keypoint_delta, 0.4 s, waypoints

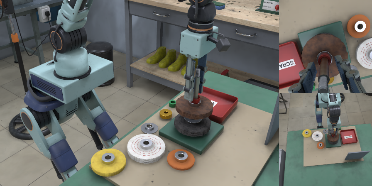R 156 459 763, 0 100 1, -63 1 -78, 43. Base. Camera 630, 0 53 85, 100 0 0

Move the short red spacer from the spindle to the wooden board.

R505511497501501498501501498 B500500500
